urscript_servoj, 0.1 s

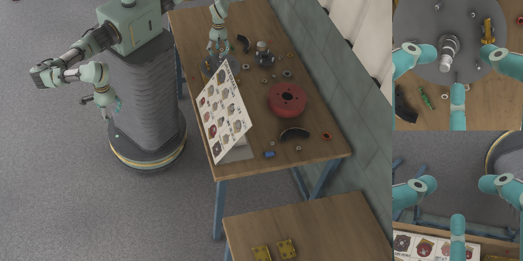R joints 133 75 -109 105 -127 139 28, 379 -451 271, 0 0 -100, -64 77 0, 50, tips 0 -33 147, 29 16 147, -28 17 147. L joints 131 49 -126 125 -98 84 -64, 403 238 185, 6 -2 -100, -26 -96 0, 50, tips 0 34 147, 29 -16 146, -28 -16 146. Torso joints 332. Base. Camera 1360 -969 1518, -41 45 -80, 74 68 0
servoj([2.3224, 1.3029, -1.9092, 1.8385, -2.2087, 2.4232, 0.4942]) # right
rq_move(165) # right
set_thumb([0.000, -0.033, 0.147]) # right
set_index([0.029, 0.016, 0.147]) # right
set_middle([-0.028, 0.017, 0.147]) # right
servoj([2.2804, 0.8576, -2.1928, 2.1897, -1.7021, 1.4718, -1.1089]) # left
rq_move(165) # left
set_thumb([0.000, 0.034, 0.147]) # left
set_index([0.029, -0.016, 0.146]) # left
set_middle([-0.028, -0.016, 0.146]) # left
set_torso([0.332])
set_base([0.000, 0.000, 0.0000])

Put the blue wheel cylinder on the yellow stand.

set_index([0.028, 0.017, 0.147]) # right
servoj([2.2445, 0.8594, -2.2100, 2.0151, -1.7196, 1.5333, -0.9540]) # left
rq_move(162) # left
set_index([0.030, -0.017, 0.146]) # left
set_middle([-0.029, -0.017, 0.146]) # left
set_base([0.000, 0.000, -0.0002])
